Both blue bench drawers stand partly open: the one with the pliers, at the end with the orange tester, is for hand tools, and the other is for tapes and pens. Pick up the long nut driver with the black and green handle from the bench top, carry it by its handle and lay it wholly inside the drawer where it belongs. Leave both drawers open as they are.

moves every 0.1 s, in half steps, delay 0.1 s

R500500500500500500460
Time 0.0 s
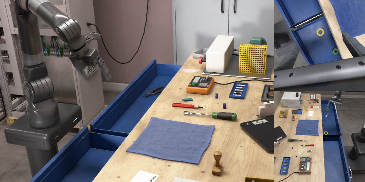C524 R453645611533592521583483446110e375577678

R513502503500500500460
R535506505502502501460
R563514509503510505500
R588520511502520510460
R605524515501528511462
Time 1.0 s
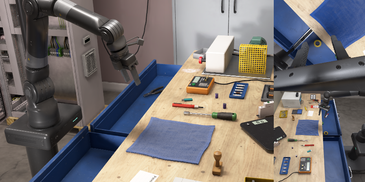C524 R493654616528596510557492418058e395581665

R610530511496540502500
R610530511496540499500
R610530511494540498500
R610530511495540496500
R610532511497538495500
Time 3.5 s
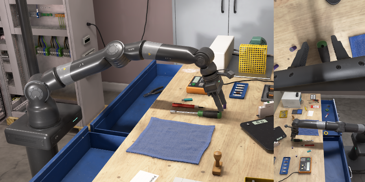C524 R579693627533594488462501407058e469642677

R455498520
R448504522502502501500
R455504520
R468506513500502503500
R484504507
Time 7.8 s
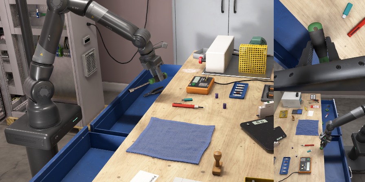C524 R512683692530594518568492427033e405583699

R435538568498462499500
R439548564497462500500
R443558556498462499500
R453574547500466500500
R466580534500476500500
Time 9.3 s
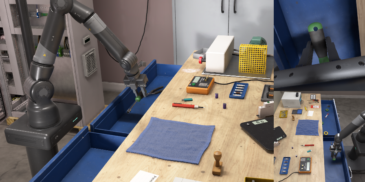C524 R493717712522593528592490463033e414588703

R501606498
R500598497
R498580499
R498558499e544530500
R500536500
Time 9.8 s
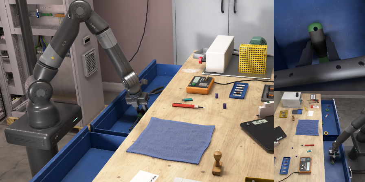C524 R493740712522593528592490463033e432598702

R500522500
R500510500
hold
hold
R497504500499500502519
hold
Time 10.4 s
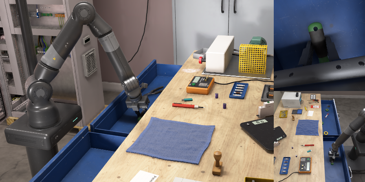C524 R493743712522593528592489463033e434600702

hold
R500502500
hold
hold
R500496500
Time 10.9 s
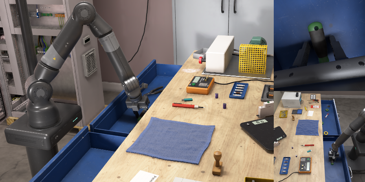C524 R493743711522594528592490463052e434600703

R500478500
R500450500
R500418500
R500394497
R497382495
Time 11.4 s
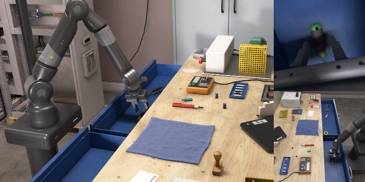C524 R493728711522594528592490463052e422592703

R494382492
R492388491
R493396489
R495420491
R495446493
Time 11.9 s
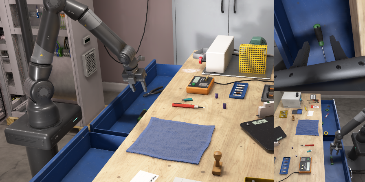C524 R491701709522594528592490463052e402582697

R497474497
R498490499
hold
hold
hold
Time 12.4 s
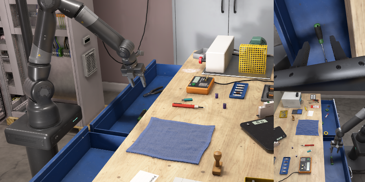C524 R491697708522594528592490463052e399581696

hold
hold
hold
hold
hold
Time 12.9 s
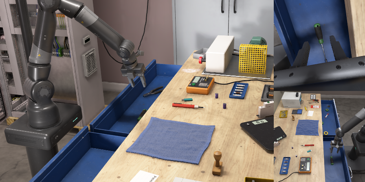C524 R491697708522594528592490463052e399581696

done
